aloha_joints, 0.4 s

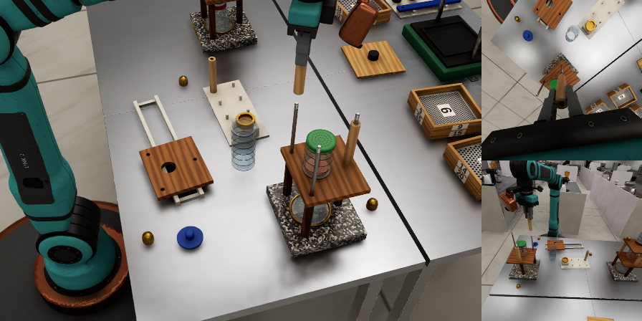R joints 33 -5 85 0 100 17, 506 -289 428, 0 0 -100, 77 64 0, 19. Base. Camera -37 -847 1008, 39 54 -75, 81 -59 0
[0.577, -0.083, 1.483, 0.003, 1.739, 0.302, 0.17, 0.000, 0.000, 0.000]

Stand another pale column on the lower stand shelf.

[0.576, -0.088, 1.504, 0.003, 1.723, 0.303, 0.08, 0.000, 0.000, 0.000]
